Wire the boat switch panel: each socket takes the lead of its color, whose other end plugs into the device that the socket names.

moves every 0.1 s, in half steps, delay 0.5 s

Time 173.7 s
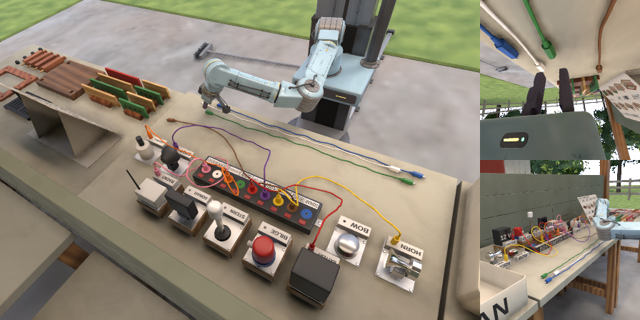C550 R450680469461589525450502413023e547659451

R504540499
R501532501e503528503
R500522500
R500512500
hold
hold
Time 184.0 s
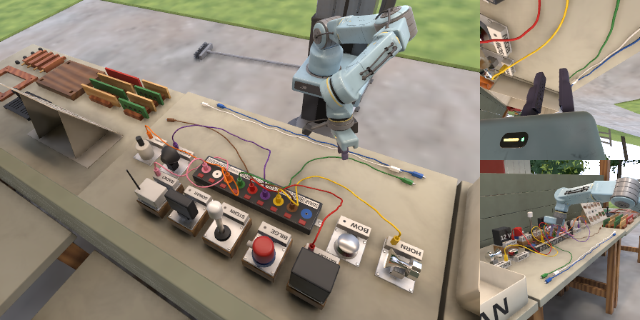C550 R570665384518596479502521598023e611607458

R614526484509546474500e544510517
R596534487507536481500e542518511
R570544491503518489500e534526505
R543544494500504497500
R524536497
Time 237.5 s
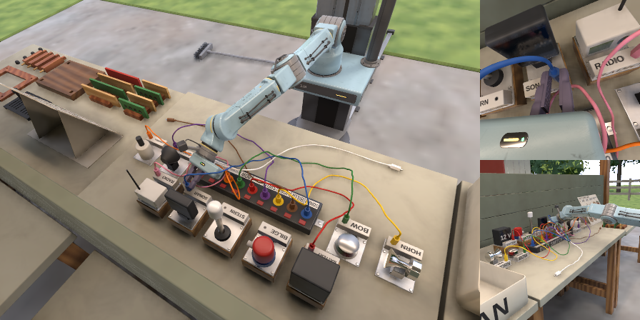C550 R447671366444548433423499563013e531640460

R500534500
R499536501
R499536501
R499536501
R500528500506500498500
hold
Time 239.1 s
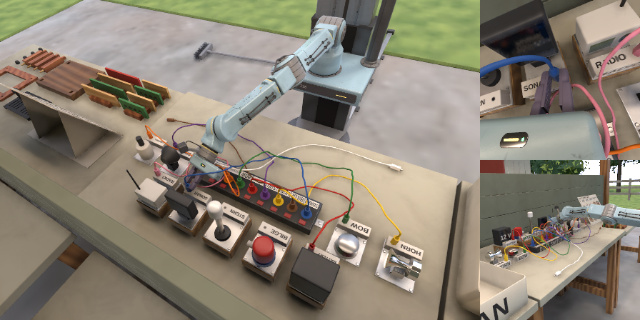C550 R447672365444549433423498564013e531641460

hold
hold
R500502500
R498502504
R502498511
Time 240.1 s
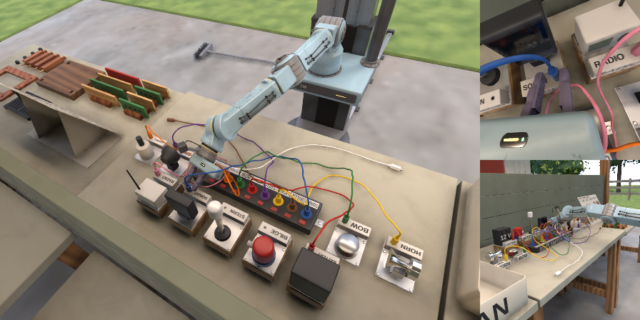C550 R447672367444549434423498564023e532638459

R483468532535470528500
R480468534537470529500
R480468534537470529500
R480468534535470528500
R481468533535470528500
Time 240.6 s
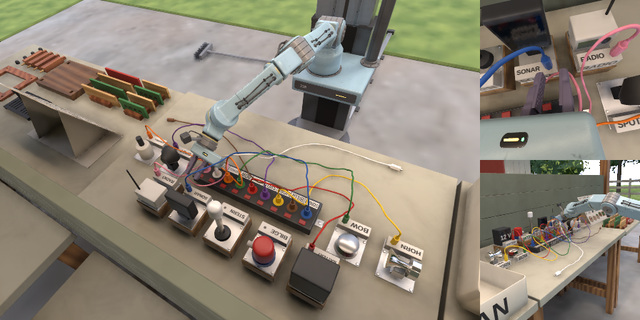C550 R448667374446552434417482553023e536625460

R483466532535468528500
R490460531534472526500
R504442534524480518500
R532434530514488509500
R570456518504498502500
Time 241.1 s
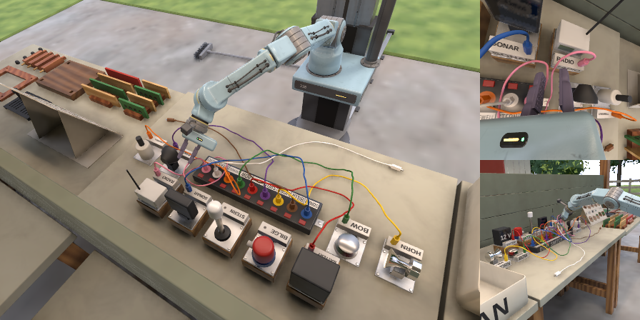C550 R442658383450560438416448517023e533619464

R599484503499504496500
R609502496493512480500
R603510499487522464500
R602516498484528455500
R606518496484530452500
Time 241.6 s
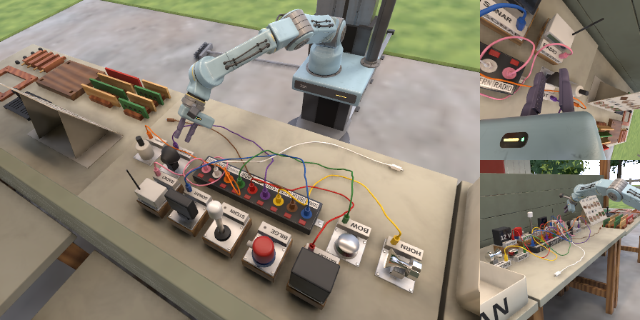C550 R445644392451565442426433488023e535608468

R602520497487530455500
R602520498489530454500
R602520497491530454500
R601520499491530454500
R601520499496530456500
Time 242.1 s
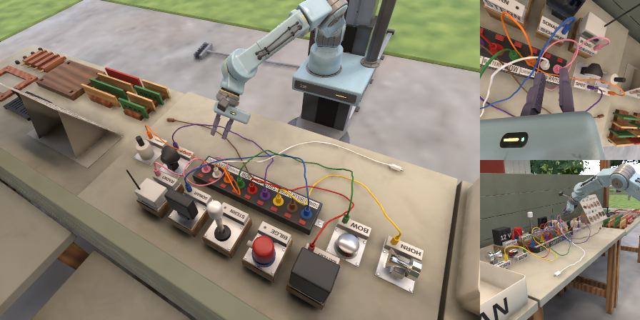C550 R473645391459571443411455508023e557592467

R598520499497532454500
R599520497498532456500
R601520499498534456500
R599520500501534456500
R601520499504534456500
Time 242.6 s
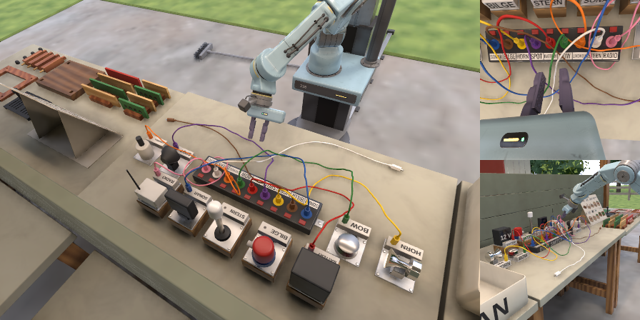C550 R503651391476581446408500540023e575584469

R599520497505534458500
R598520499508534458500
R599520500511536458500
R599520500512536460500
R601520499512536462500
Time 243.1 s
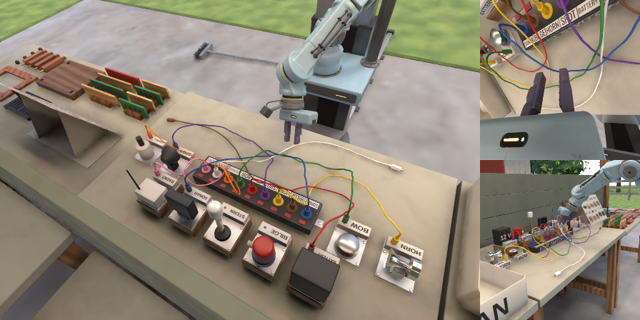C550 R527656391492586450429530564023e584581471

R601520499514536461500
R601520499516536461500
R599520500518538463500
R602520500519538464500
R599520500520538466500
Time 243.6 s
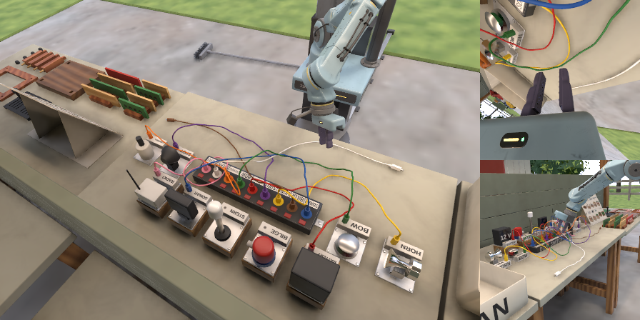C550 R554661391510590458469543585023e593580472

R601520499523538466500
R601518499523538469500
R599522500526538469500
R594526500526536472500
R561518499517524483500
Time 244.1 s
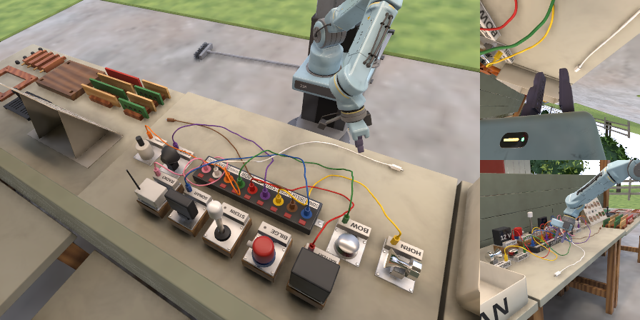C550 R582667391527590466514532594023e601581473

hold
R500498500500502497500
hold
hold
R520522498
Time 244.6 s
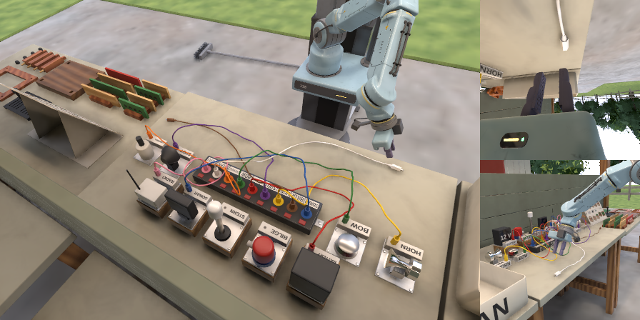C550 R608673391540588474552502586023e609585471

R538544498
R535546501
R517530501e519518491
R506516500500502500500
hold
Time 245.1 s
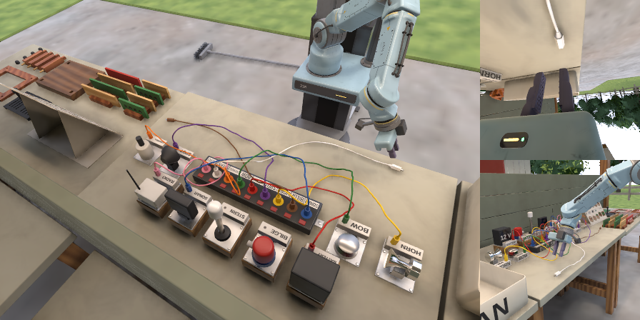C550 R609673391541587473553501585023e609585471

hold
hold
hold
R500518500
R500538500501502499500
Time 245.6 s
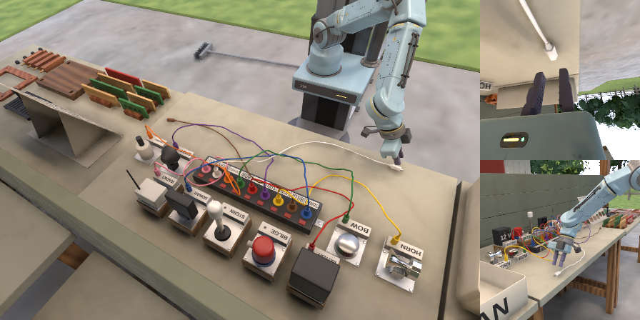C550 R615682391541587473553501585023e614590469

R500546500503504500500
R500540500501504501500
R503528500
R500522500
hold
R500506500500500500476
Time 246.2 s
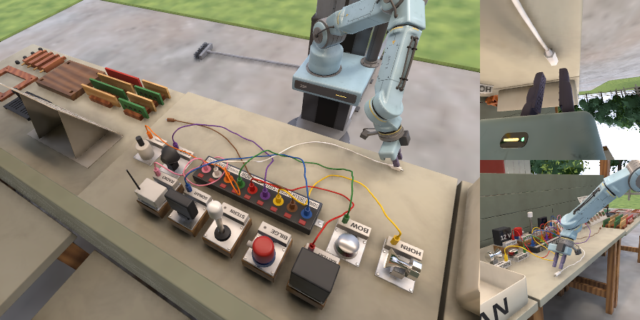C550 R615687391541587474554500584023e614593466

hold
hold
hold
hold
hold
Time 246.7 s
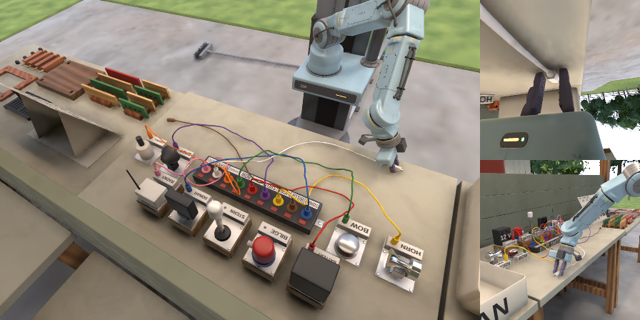C550 R615692391540587473555500584023e614595465

hold
hold
R497484500
R490460498500498503500
R472430493498490515500
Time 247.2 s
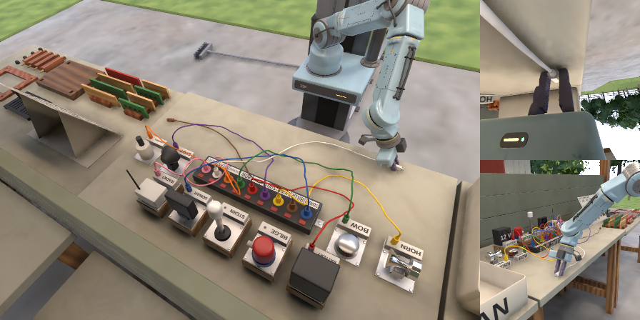C550 R615692391541587473555500584015e614595465

R450418489497482527500
R422424484495478534500
R399440480495476537500
R389452478496474538500
R385456476496474538500
R382458476495476537500
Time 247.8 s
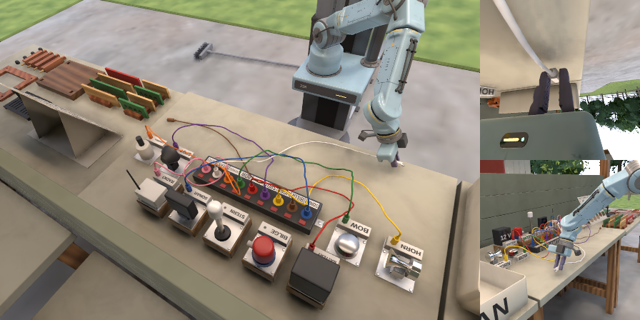C550 R612684391537589474552503585015e614591468

R382462476495476537500
R380466476495474537500
R381468475495474537500
R380468473494476538500
R380470470494476538500
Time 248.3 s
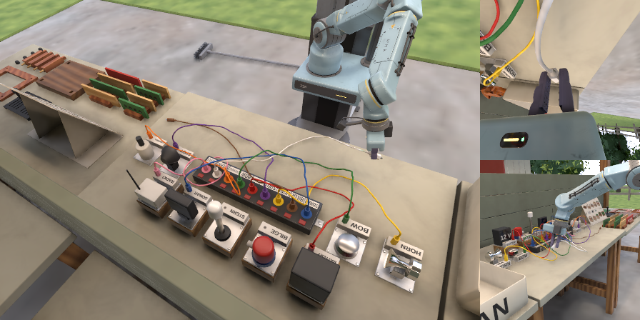C550 R586668385512596476527520594015e610589468

R380476470494476538500
R377480470494474538500
R379482469495474537500
R379484466495476537500
R377484464494476538500
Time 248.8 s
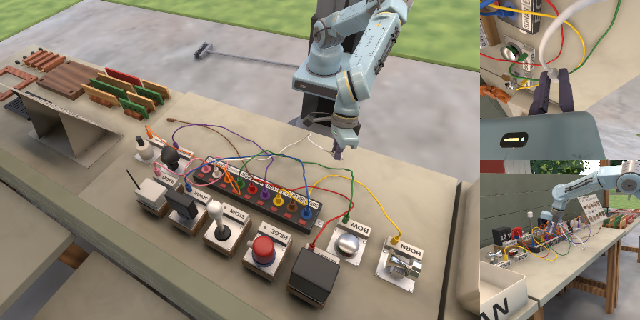C550 R554658378485595471496529596015e600593463

R380484465494474538500
R382482463494474538500
R382482458494476538500
R388486458495476537500
R393490458495474537500
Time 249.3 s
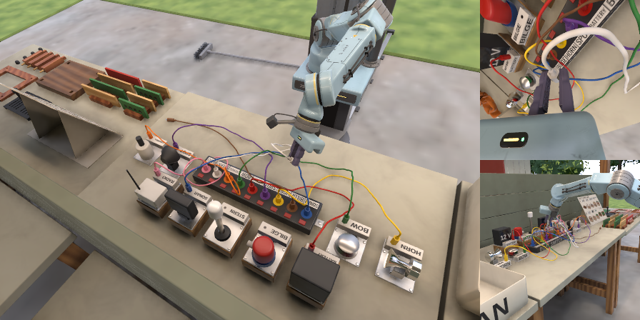C550 R521652369463584461464526590015e586601456

R407518462492474536500
R427552463494476535500
R454570469496484525500
R476570479
R494554487
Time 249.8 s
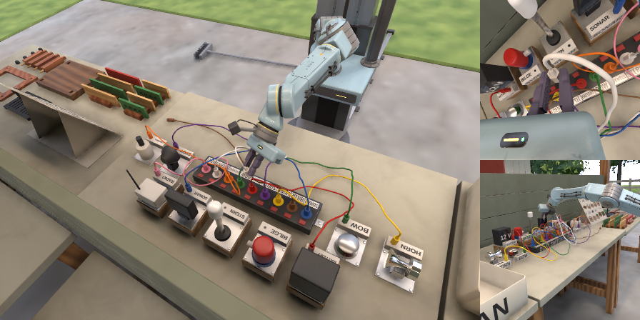C550 R487648358447565446435509575015e558618453

R498540494
R500520497
hold
hold
hold
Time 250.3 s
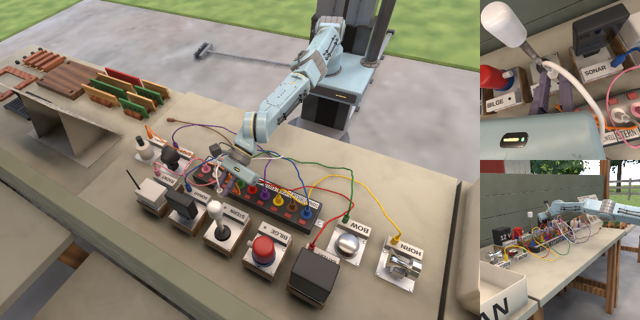C550 R473662350443551435424497565015e544638453

hold
hold
R506510498
R510520496
R509520498
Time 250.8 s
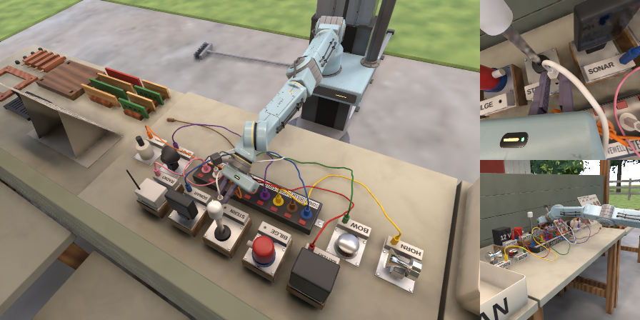C550 R473666350443551435424497565015e543640453

R503512497
R501512499
R500516500
R500516500
R500520500
R500520500
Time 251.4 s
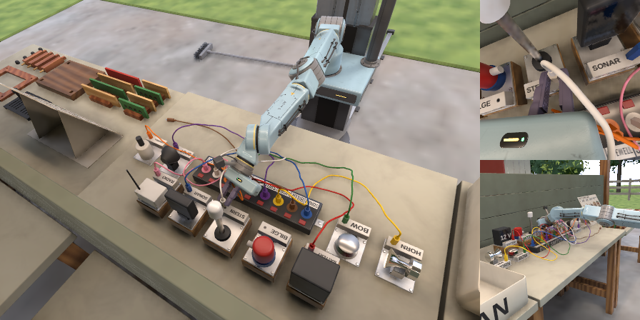C550 R475669349443551435424497565015e546640452

hold
hold
R500522500
R500526500
R500530500
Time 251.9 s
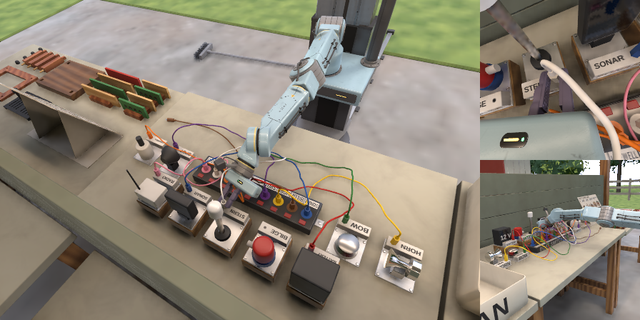C550 R475671349443550435424497565015e546641452

R500534500
hold
R500526500
hold
hold
R500520500
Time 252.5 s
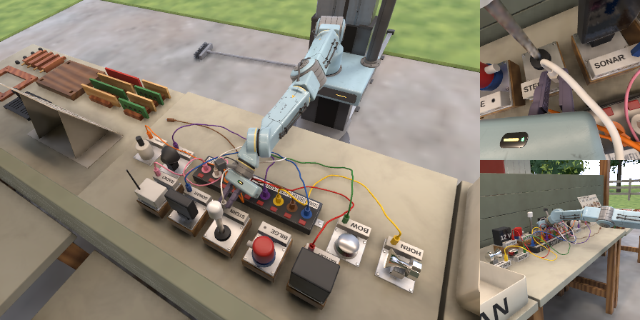C550 R475672349443550435424498565015e547641451

R500514500
R500506500
R500498500
hold
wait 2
R500498500500500500510
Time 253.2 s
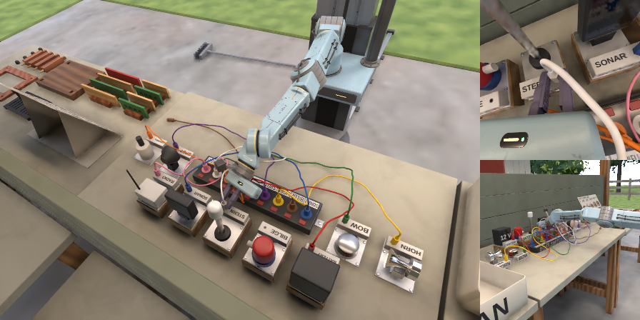C550 R475673349443550435424498565015e547642451

R500498500500500500508
hold
hold
hold
R500500503
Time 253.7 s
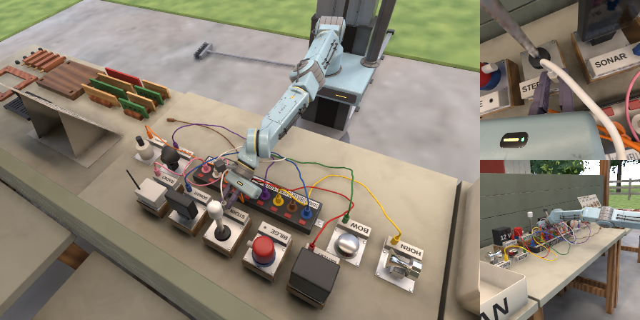C550 R475672349443551435424497565019e546642452

R498496504
R498482504
R500470506
R509462508
R519462512501500499500
